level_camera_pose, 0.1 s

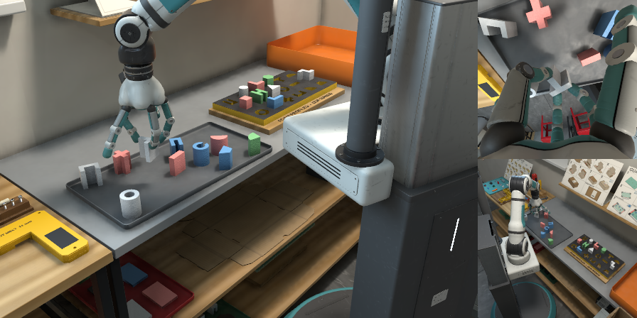R -218 503 1017, 0 100 0, 93 0 -36, 39, tips 0 -27 147, 107 -35 134, 16 22 147, -16 23 146, -105 -34 135. Base. Camera 1410, -1 48 88, 100 2 0
R446626504500600500593500464039t500500500i500500500m500500500r500500500l500500500 B500500500

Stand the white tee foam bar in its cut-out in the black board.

R446626505500600500593500463035t500502499i499500501m499498500r500499500
